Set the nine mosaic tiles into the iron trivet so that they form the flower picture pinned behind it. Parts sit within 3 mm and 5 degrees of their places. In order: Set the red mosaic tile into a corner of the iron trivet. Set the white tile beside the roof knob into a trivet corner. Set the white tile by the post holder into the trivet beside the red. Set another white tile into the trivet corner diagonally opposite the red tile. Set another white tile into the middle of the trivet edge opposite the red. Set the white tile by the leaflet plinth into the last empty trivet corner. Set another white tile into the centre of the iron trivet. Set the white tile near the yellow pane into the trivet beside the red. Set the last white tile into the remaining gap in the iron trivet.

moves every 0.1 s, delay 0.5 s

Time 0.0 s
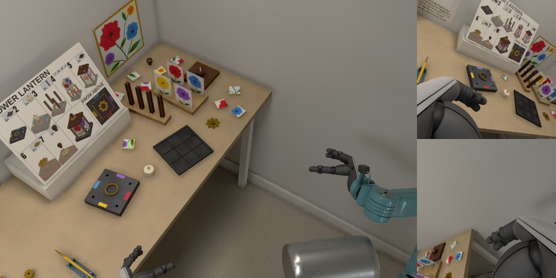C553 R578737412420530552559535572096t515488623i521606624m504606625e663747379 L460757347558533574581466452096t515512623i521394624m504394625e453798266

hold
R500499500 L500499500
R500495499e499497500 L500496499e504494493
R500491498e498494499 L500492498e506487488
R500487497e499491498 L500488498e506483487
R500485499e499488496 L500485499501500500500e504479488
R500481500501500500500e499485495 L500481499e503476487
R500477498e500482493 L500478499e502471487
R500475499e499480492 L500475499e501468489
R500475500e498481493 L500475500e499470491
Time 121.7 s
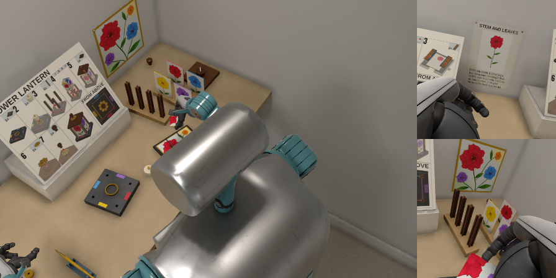C553 R467773476462593499498500600029t516514624i515573625m507545563e540769423 L367767357516562577598500480039t515490625i515417626m506456574e405702257

R496527484500528500500e474502477
R496523487500524500500
R497518490500519500500
R498514492500514499500
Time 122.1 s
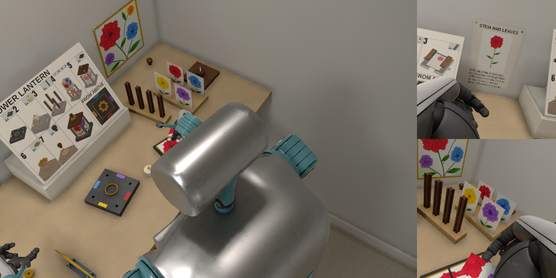C553 R466783471464593512533500594029t516514624i515573625m507545563e536771417 L367767357516562577598500480039t515490625i515417626m506456574e405702257

R499510494500510500500e491497499
R499505497500506500500e497498505
R500502499500503500500e499498506
R500501500
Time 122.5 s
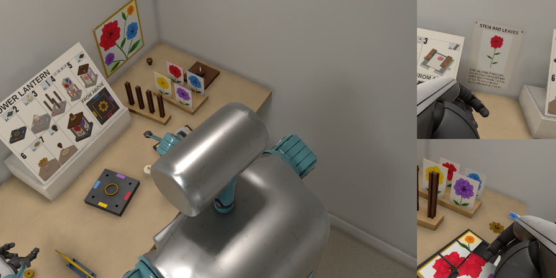C553 R465794465471593525566500575029t516514624i515573625m507545563e526771408 L367767357516562577598500480039t515490625i515417626m506456574e405702257

hold
R500500500499500500500
hold
R499501500
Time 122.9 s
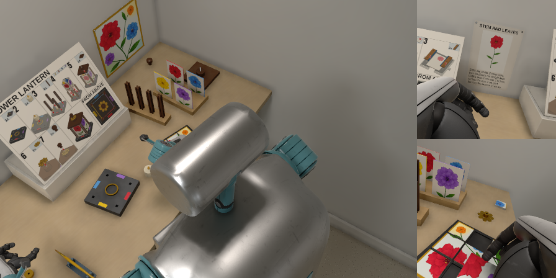C553 R465797463475593529576500565029t516514624i515573625m507545563e524770409 L367767357516562577598500480039t515490625i515417626m506456574e405702257

R498505504
R496510508
R494514511
R493517513
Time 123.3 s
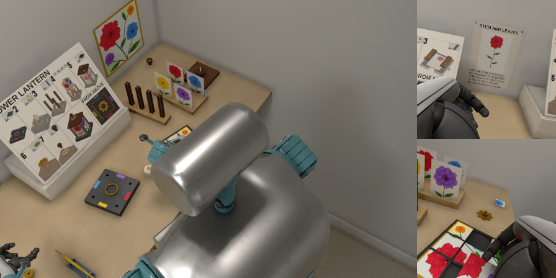C553 R465798463476593528576500565029t516514624i515573625m507545563e523770409 L367767357516562577598500480039t515490625i515417626m506456574e405702257

R495518510
R497516506
R498511503
R499507502
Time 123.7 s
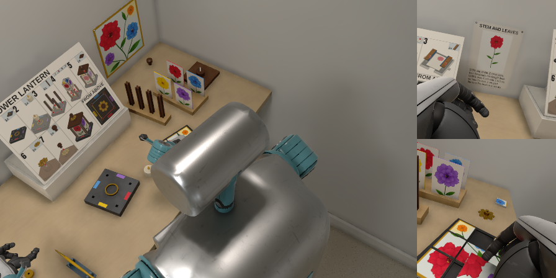C553 R463801466476593528576500565029t516514624i515573625m507545563e522769410 L367767357516562577598500480039t515490625i515417626m506456574e405702257

R500504500
R500502500
hold
hold
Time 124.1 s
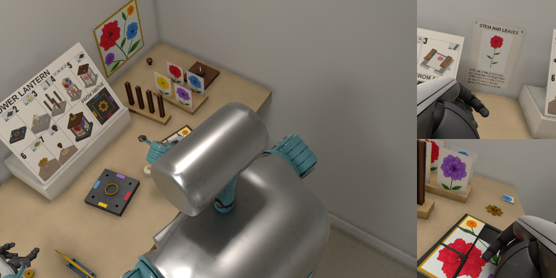C553 R461808470476593528576500565029t516514624i515573625m507545563e520768411 L367767357516562577598500480039t515490625i515417626m506456574e405702257

Rt500504500i501496500
Rt500499500i500499500
Ri500501500
Rt500499500i500502500
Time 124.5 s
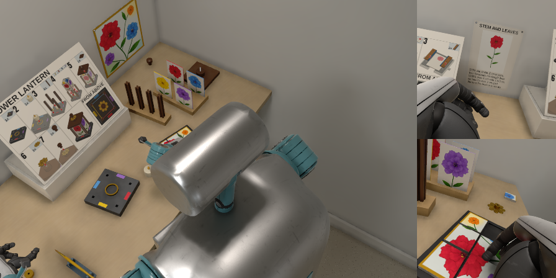C553 R461809470476593528576500565029t516514624i515573625m507545563e520768411 L367767357516562577598500480039t515490625i515417626m506456574e405702257

Rt500498500i500503500
Rt500497500i500503500
Rt500495500i500511500m500499504
Rt500498500i500511500m500498507
Rt499500500i500510499m500499509
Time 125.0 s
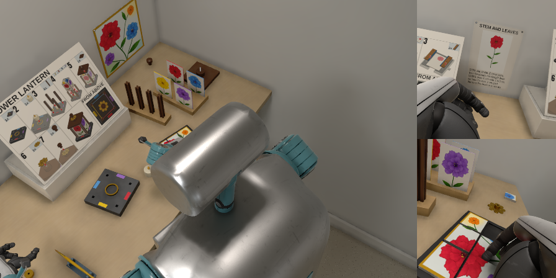C553 R461809470476593528576500565032t516512624i515574626m507545563e520768411 L367767357516562577598500480039t515490625i515417626m506456574e405702257

Rt500501500i500503499
Ri500499500m500501504
Ri500497501
Rm499500502
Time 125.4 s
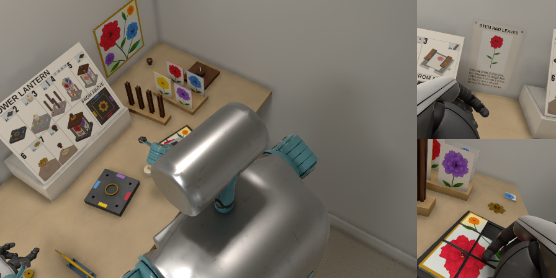C553 R461809470476593528576500565038t516509625i515580626m507544565e520768411 L367767357516562577598500480039t515490625i515417626m506456574e405702257

Ri500498500
Rm500500501
R501497500i500501500
R503491501501500500500i500501500
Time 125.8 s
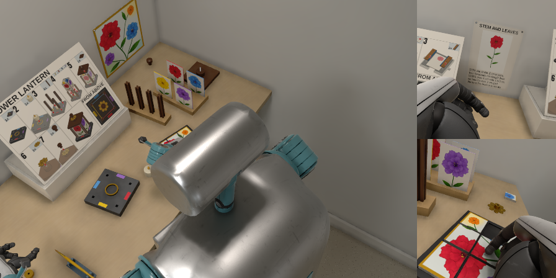C553 R461810470476593528576500565040t516510624i515585625m507544573e520768411 L367767357516562577598500480039t515490625i515417626m506456574e405702257

R510488505502500501500t500499500i500501500
R520489510503499503500
R531492516504499504500e535509507
R541494521506498505500
R546497524507498505500e553507509
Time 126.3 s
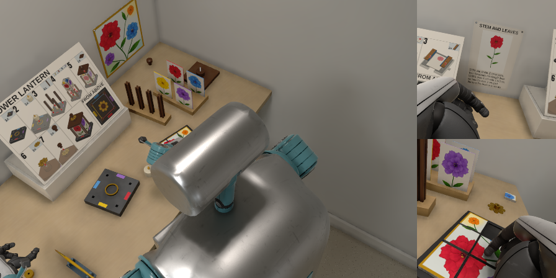C553 R462808470475593529576500565039t515510625i515584626m506544574e521769411 L367767357516562577598500480039t515490625i515417626m506456574e405702257

R547498525507498506500e554503508
R547499525507498506500e553499504
R548500524507498506500e552496501
R548500524507498506500e550493500
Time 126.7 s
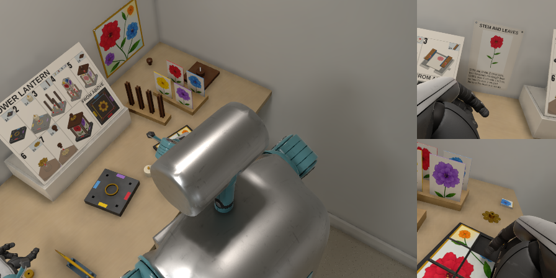C553 R471804475471590533575500566040t515509625i515584626m506544574e535772413 L367767357516562577598500480039t515490625i515417626m506456574e405702257

R547500525507498506500e548490499
R547501525506498506500e545487498
R548501524506498506500e543484497
R548501524507498506500e539483497
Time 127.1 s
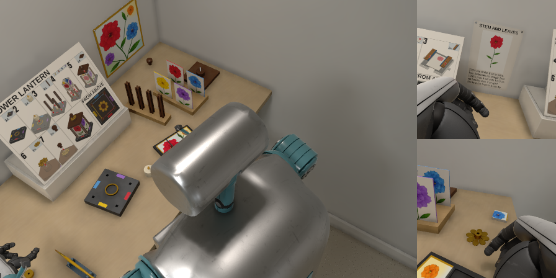C553 R494803488461582542573500569040t515509625i515584626m506544574e558772415 L367766357516562577598500480039t515490625i515417626m506456574e405702257

R548502525507499506500e535483496
R544502523506499506500e528485496
R537502519505499505500e520488496
R528502514504499504500e513491497
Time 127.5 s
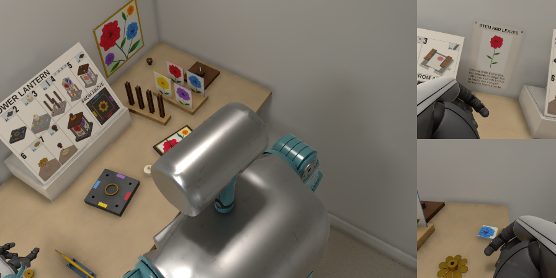C553 R512803498453575547571500571040t515509625i515584626m506544574e578767415 L367766357516562577598500480039t515490625i515417626m506456574e405702257

R520502510503499503500
R513502507
R507503504501500500500
hold
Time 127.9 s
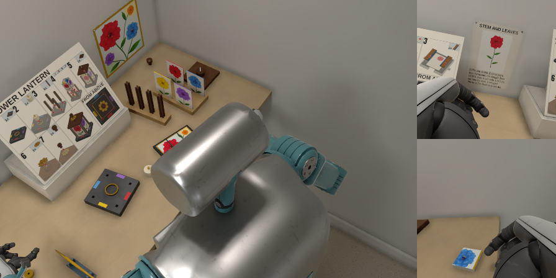C553 R531803508445566552569500572040t515509625i515584626m506544574e591760414 L367767357516562577598500480039t515490625i515417626m506456574e405702257

R500501500
hold
hold
R495502505
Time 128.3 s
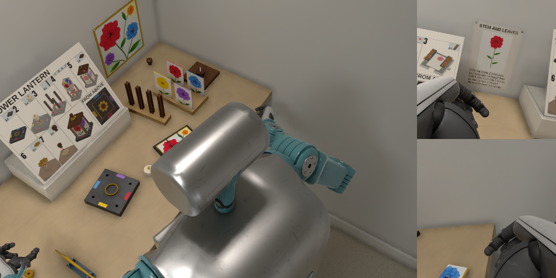C553 R539804513442562553568500573040t515509625i515584626m506544574e593758413 L367767357516562577598500480039t515490625i515417626m506456574e405702257

R489504511
R482506518
R478508522
R479512522e473507519
R483514518e475506516
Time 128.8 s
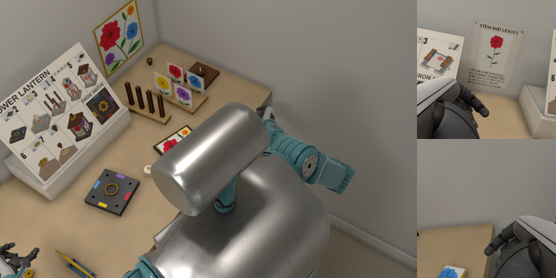C553 R538805513442561554568500573040t515509625i515584626m506544574e592759414 L367767357516562577598500480039t515490625i515417626m506456574e405702257

R489514511500500501500e480506509
R495513505e486505503
R499510501e492503500
R500507500e496502500
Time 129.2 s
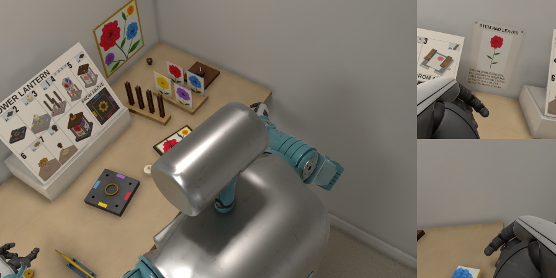C553 R531808521442561554568500573040t515509625i515584626m506544574e581762421 L367767357516562577598500480039t515490625i515417626m506456574e405702257

hold
hold
Rt499500500
hold
